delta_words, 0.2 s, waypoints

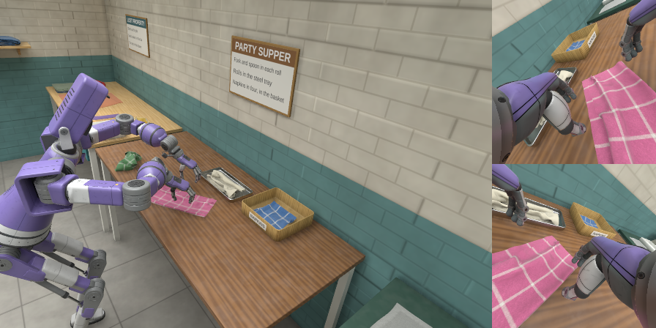R -248 850 1221, 4 100 8, 100 -5 8, 58, tips 15 11 124, 21 83 126, 4 83 125, -13 83 122. L -244 851 1401, 4 100 -7, -99 5 11, 58, tips 15 -11 124, 21 -83 126, 4 -84 125, -13 -84 121. Base. Camera 937, 3 46 89, 100 -7 0

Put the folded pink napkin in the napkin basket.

R left 33 down 24 away 32 tipaway 2 cw 12 close 1t500500500i500500500m500500500r500500500 L left 11 down 23 near 23 tipnear 2 cw 9 tipleft 1 close 1t500500500i500500500m500500500r500501500 B500500500
